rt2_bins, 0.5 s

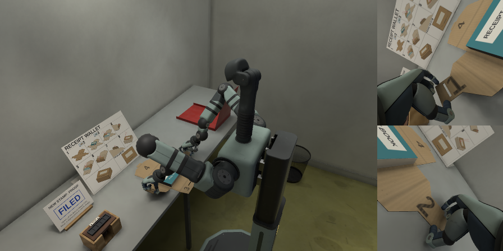R 462 -203 -1, 2 -1 -100, 100 6 2, 28, tips 13 13 91, 13 69 92, 5 38 53, -8 37 47. L 441 195 61, -1 23 -97, -100 -7 0, 28, tips 13 -12 91, 13 -67 92, 5 -37 56, -8 -35 49. Base. Camera -199 867 1061, 43 -71 -56, -87 -50 -3

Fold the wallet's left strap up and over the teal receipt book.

0 128 128 128 128 128 128 213 128 128 128 128 128 128 128 128 128 128 128 128 130 98 159 176 132 128 213 128 126 127 129 130 127 128 127 127 128 128 127 128 128 128
